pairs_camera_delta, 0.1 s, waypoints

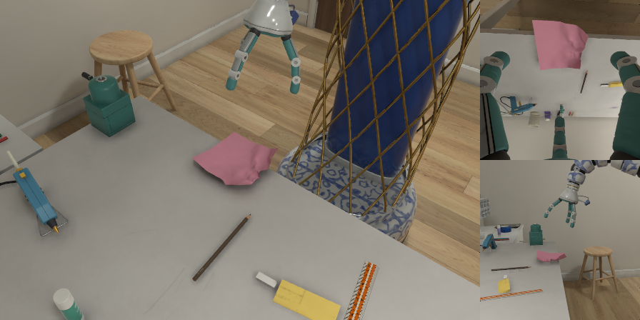R 30 -161 785, -21 87 45, 41 50 -76, 142, tips 0 -79 147, 69 40 147, -69 39 147. Camera 618, 1 -72 -69

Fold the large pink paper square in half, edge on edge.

position x=+0 y=+6 z=+6 rotation rx=+0.0 ry=-1.2 rz=-0.3 grip=-1 thumb thumb_x=+0 thumb_y=+0 thumb_z=+0 index index_x=+0 index_y=+0 index_z=+0 middle middle_x=+0 middle_y=+0 middle_z=+0
